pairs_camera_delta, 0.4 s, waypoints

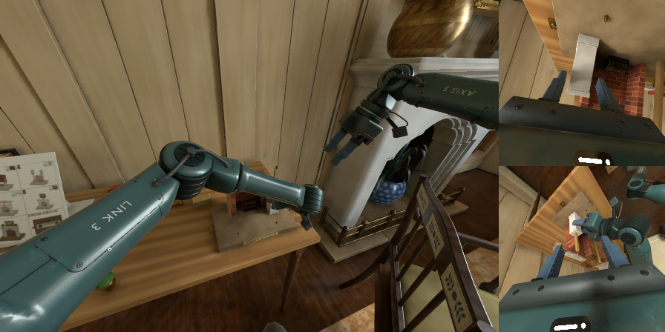R 239 -34 481, -45 72 52, -16 51 -84, 68. L 101 117 616, -24 16 96, -95 17 -26, 54. Base. Camera 535, 0 -85 -52

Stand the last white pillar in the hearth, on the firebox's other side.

R: position x=+0 y=-5 z=-3 rotation rx=+0.0 ry=+0.0 rz=-0.1 | L: position x=-7 y=-32 z=-65 rotation rx=-9.1 ry=+7.2 rz=+1.9 grip=+18 | base forward=+0 left=+0 turn_left=+0.0
